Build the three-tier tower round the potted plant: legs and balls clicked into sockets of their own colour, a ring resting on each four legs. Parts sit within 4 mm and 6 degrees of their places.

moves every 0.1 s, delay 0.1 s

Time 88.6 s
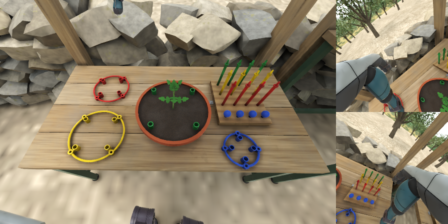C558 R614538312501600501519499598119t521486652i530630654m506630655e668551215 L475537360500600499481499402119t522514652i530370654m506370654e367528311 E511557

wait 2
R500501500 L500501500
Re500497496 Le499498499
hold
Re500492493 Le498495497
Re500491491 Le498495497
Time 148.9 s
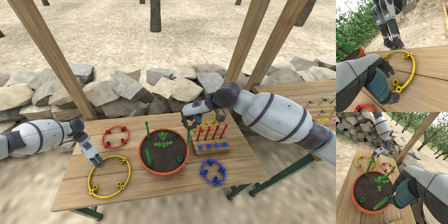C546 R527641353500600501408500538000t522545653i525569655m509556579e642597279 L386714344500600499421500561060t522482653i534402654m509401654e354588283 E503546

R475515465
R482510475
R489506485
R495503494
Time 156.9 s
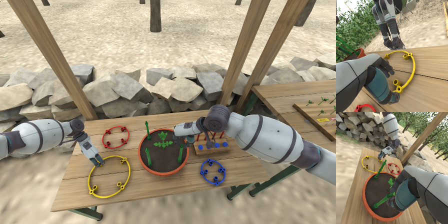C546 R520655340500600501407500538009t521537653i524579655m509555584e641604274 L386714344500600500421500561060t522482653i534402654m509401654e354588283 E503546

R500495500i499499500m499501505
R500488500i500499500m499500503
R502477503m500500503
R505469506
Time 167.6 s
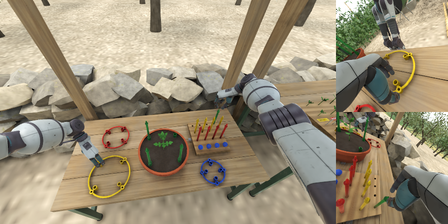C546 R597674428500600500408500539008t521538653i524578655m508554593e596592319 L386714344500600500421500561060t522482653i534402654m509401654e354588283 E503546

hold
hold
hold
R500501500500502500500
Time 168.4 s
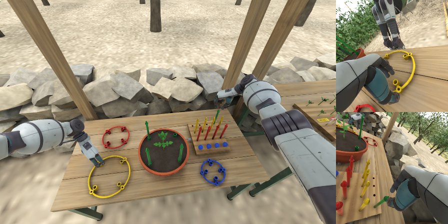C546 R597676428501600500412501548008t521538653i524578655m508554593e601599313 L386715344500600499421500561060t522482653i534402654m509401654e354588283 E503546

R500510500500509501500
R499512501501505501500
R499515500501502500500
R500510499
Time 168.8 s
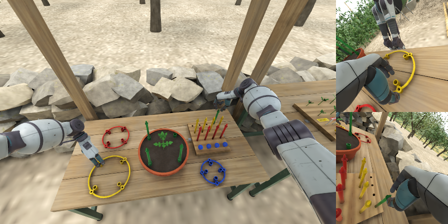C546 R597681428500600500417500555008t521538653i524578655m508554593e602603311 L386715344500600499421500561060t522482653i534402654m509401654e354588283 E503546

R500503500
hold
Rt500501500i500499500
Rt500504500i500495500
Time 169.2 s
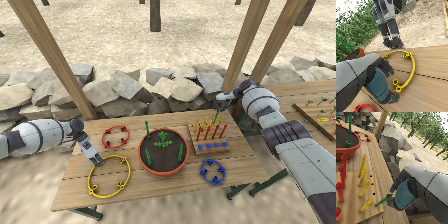C546 R597681428500600500417500555008t521538653i524578655m508554593e601603311 L386714344500600500421500561060t522482653i534402654m509401654e354588283 E503546

Rt500504500
Rt500504500i500495500
Rt500504500i501495500
Rt500504500i501495500
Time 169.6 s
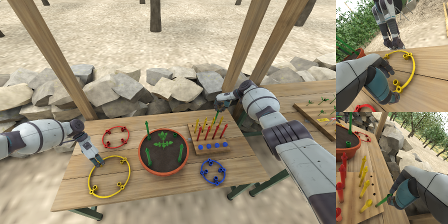C546 R597682428500600500417500555000t522543653i524572655m508554593e601603311 L386715344500600499421500561060t522482653i534402654m509401654e354588283 E503546

Rt500504500i501495500
Rt500501499i500498499
Rt500505498i500495498m500500498
Rt501509497i501492497m500499496
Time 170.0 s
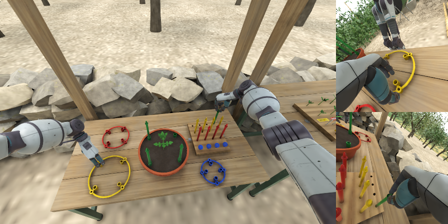C546 R597682428500600500417500555000t521544653i524570655m508555592e601603311 L386715344500600499421500561060t522482653i534402654m509401654e354588283 E503546

R500499500
R500494500i501491497m500500496
R500486500m500500496
R500471500m500500496
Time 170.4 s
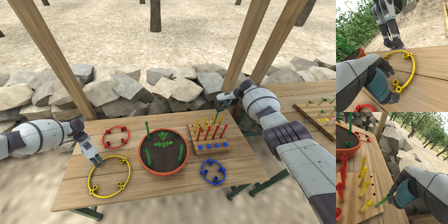C546 R597679428500600500417500555000t521545653i524569655m508554587e603603310 L386715344500600499421500561060t522482653i534402654m509401654e354588283 E503546

R499458500m500500496e520495492
R494448499
R486446497499499500500m500500496
R472454494499497501500
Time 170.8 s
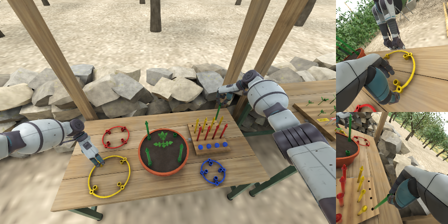C546 R595660428501600500416500555000t521545653i524569655m508554582e611602306 L386714345500600500421500561060t522482653i534402654m509401654e354588283 E503546

R460463494499496501500m500501497
R449473492500494501500
R445478491500493500500
R443483488499492500500
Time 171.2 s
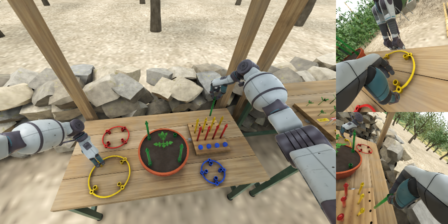C546 R576647425501600500413500548000t521545653i524569655m508555580e610604305 L386715344500600499421500561060t522482653i534402654m509401654e354588283 E503546

R443486487499491501500
R444490483500491501500e489506502
R444493479500491501500e491508500
R447494474500492501500
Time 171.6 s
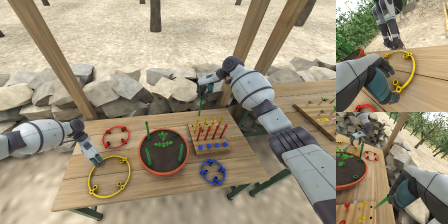C546 R553642418501600501407501537000t521545653i524569655m508555580e606607306 L386715345500600500421500561060t522482653i534402654m509401654e354588283 E503546

R449498469499492501500
R452500465499493501500
R454502462499494500500
R456505460499496500500
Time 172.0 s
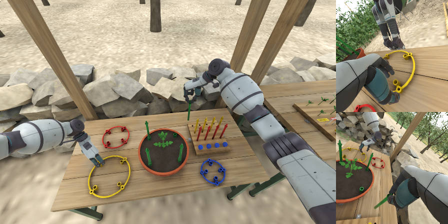C546 R532642404501600500404501528000t521545653i524569655m508555580e603613303 L386715345500600500421500561060t522482653i534402654m509401654e354588283 E503546

R458506459500497501500t502509498m500501499
R462507461
R467508466
R476506475
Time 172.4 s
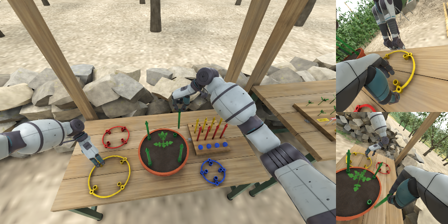C546 R516645389501600501403500525000t521545653i524569655m508556579e602621297 L386715345500600499421500561060t522482653i534402654m509401654e354588283 E503546

R485504485
R493502493
hold
hold
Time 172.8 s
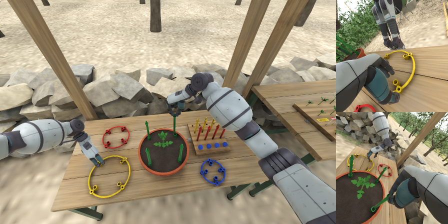C546 R512646385500600500403500525000t521545653i524569655m508556579e602623295 L386715345500600500421500561060t522482653i534402654m509401654e354588283 E503546

hold
hold
hold
hold
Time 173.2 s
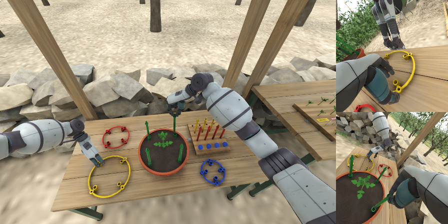C546 R512646385500600500403500525000t521545653i524569655m508556579e602623295 L386715345500600500421500561060t522482653i534402654m509401654e354588283 E503546

R503502499t503509497i501492497
R504505498
R504508498
R501509499
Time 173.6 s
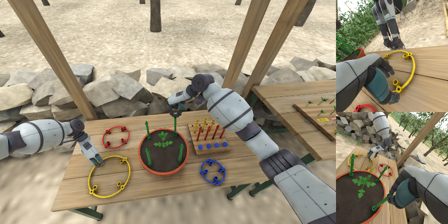C546 R513648384500600500403500525000t522546653i524570655m508556579e603623294 L386715344500600499421500561060t522482653i534402654m509401654e354588283 E503546

R500509500
R500509500
R500508500
R501507500
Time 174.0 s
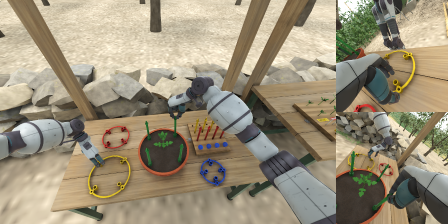C546 R514652384500600500403500525000t522546653i524570655m508556579e602625293 L386715344500600499421500561060t522482653i534402654m509401654e354588283 E503546

hold
hold
hold
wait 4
R501503500
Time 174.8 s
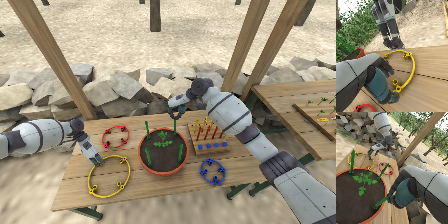C546 R514653384500600500403500525000t522546653i524570655m508556579e602625292 L386715345500600500421500561060t522482653i534402654m509401654e354588283 E503546

R502507500
R502510500
R502511500
R501512500
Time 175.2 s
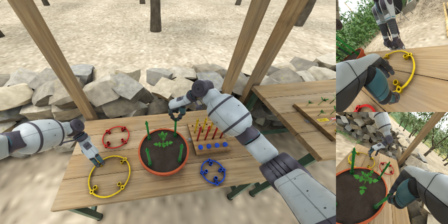C546 R514655384500600500403500525000t522546653i524569655m508556579e602626292 L386715345500600500421500561060t522482653i534402654m509401654e354588283 E503546

R501515499
R500516499
R501519500t500508498i501492498
hold
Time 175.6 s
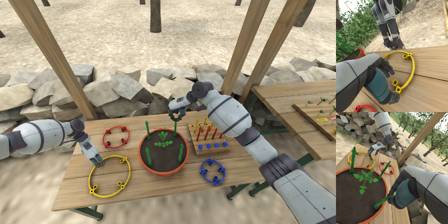C546 R514657385499600501403499525000t522544653i525568654m508556579e602626292 L386715345500600500421500561060t522482653i534402654m509401654e354588284 E503546

hold
hold
hold
R502513500 L501505503
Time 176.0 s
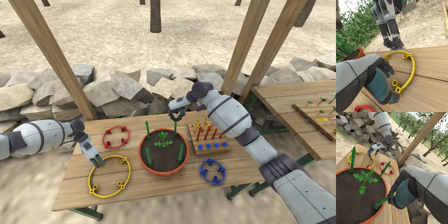C546 R514657385499600501403499525000t522544653i525567654m508556579e602626292 L386715345500600499421500561060t522482653i534402654m509401654e354588284 E503546

R502508500 L501512502
R501503500 L502519502
R501498500t501507498i501494498 L501520503
R501498500t500502499i500498499 L500519501
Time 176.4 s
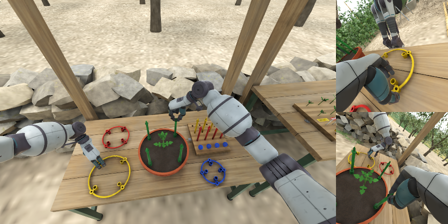C546 R514656384500600500403500526000t521544653i525568655m508556579e603626291 L386722344500600499421501561061t522482653i534402654m509401654e357593284 E503546

Rt500499500i500500499 L499515500501500500500
Ri500500499 L500508500
Rt500499500
R500500500t500499500i500501500
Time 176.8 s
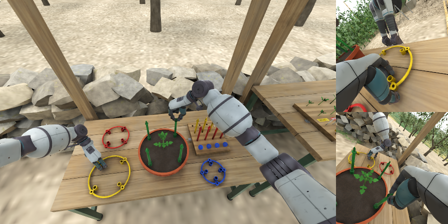C546 R515655384500600500403500525000t521543653i524570654m508556579e603626291 L386726344500600500421500561061t522482653i534402654m509401654e359595285 E503546

Rt500497500i500502500
Rt500495500i499507500m500498503
Rt500497500m500499504
Ri499505501m500499509
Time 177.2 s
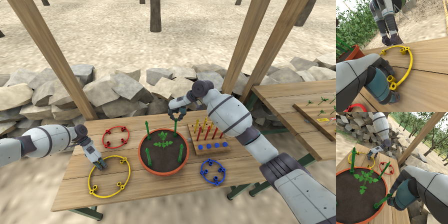C546 R515655384500600500403500525006t521539653i524576654m508555581e603626291 L386726344500600500421500561060t522482653i534402654m509401654e359595285 E503546

Rm500501506
Rm500500504
Rm500500503
Rm500500503
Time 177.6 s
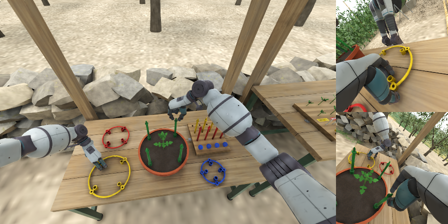C546 R515655384500600500403500525007t521539653i523578655m509555588e603626292 L386726344500600500421500561060t522482653i534402654m509401654e359595285 E503546

Rm500500503
Rm500500503
R500502499 L500502499
Rm500500502
R500501500 L500501500
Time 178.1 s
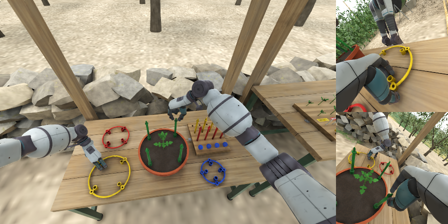C546 R515656384500600500403500525007t521539653i523578655m509555592e603626291 L386726344500600500421500561060t522482653i534402654m509401654e359596285 E503546

hold
hold
R500495500 Lt500496500i500503500m500503500
R501487500 Lt500495500i500505500m500505500
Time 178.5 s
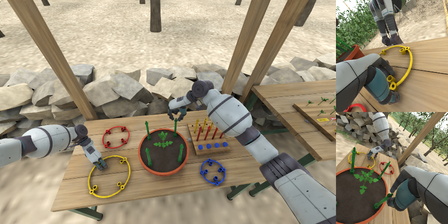C546 R515656384500600500403500525007t521539653i523578655m509555593e603626292 L386726344500600500421500561060t522482653i534402654m509401654e359596285 E503546

R505474503 Lm500505500
R511467506 Lt500496500i500505500m500505500
R522470512 Lt500496500i500505500m500505500
R533482518 Lm500505500
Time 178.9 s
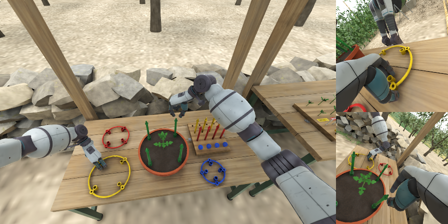C546 R518644386500600501403500525007t521539653i523578655m509555593e605621295 L386726344500600500421500561049t522477653i534408654m509408654e359595285 E503546

R542502523 Lt499496500i500504500m500505500
R545516525 Lt500496500i500504500m500505500
R542531523 Lt500501500i500504500m500505500
R538538521 Lt500495499i500502500m500502499
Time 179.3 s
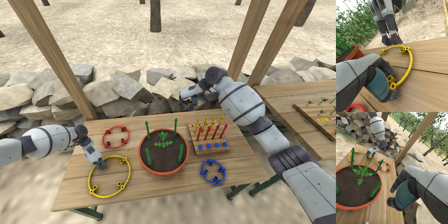C546 R534646395500600500403500525007t521539653i523578655m509555593e609618295 L386726344500600500421500561042t522475653i534412655m509413655e359595285 E503546

R534544519 Lt501482497i499506499m500506498
R532545518 Lt502470493i498511497m499510496
R528544515 Lt503469491i498513496m499513495
R524539512 L500500500t503469491i498516496m500516495
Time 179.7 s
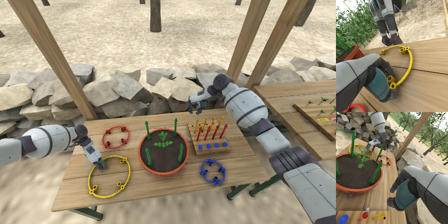C546 R548664402499600499403500525007t521539653i523578655m509555593e608619294 L386726344500600500421500561038t521472653i534413655m508414654e359596285 E503546

R517528509 L500495500t503471492m500515495
R510517506 L500487499i498517496e493489499
R504507503 L500473500e486480496
L500461499e482475492
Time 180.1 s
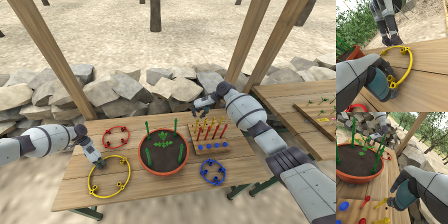C546 R555674406500600500403500525007t521539653i523578655m509555593e606620295 L386723344500600500421500561036t522471653i534413655m508415654e356591284 E503546

L502451500e480472489
L505445502e481470489
L508444503e484472490
L510444504e486475491
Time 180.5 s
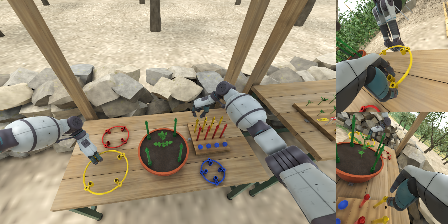C546 R555674406500600500403500525007t521539653i523578655m509555593e607620295 L388702345499600501421499561036t522471653i535413655m508416654e348579279 E503546

R500500500 L511444506e489477492
L512446506498500499500e491480494
L514445508e493481497
L516446508e495483499
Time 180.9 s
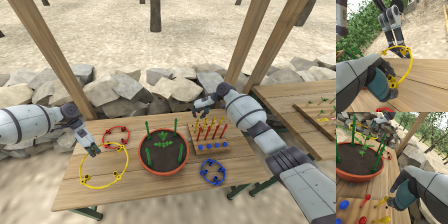C546 R555674406500600500403500525007t521539653i523578655m509555593e607620295 L392679347500600500421500561036t522471653i535413655m508416654e344570276 E503546

L519446510499500498500e497484501
L521448512e500486505
L526452513
L531455515499501499500
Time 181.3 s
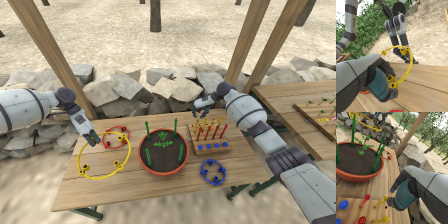C546 R555674405500600500403500525007t521539653i523578655m509555593e607620295 L400658351501600500421501561036t522471653i535413655m508416654e343563277 E503546

L537461517
L541467519499500499500
L547476519e517498529
L550483519499500499500e521499532
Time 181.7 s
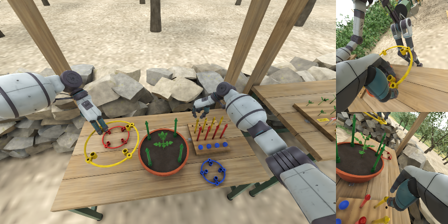C546 R555675405500600500403500525007t521539653i523578655m509555593e607620295 L416642358502600499421502561036t522471653i535413655m508416654e348562286 E503546

L553490518e524503533
L554495518e526506532
L554501516e527508532
L554504516500500499500e529508531
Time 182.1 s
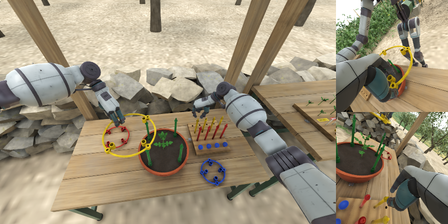C546 R555675406500600500403500525007t521539653i523578655m509555593e606620295 L438639366502600498421503562036t522471653i535413655m508416654e359564300 E503546

L554507515e531509530
L554507514e532509529
L550509511500500499500e530509526
L543509509e527508521
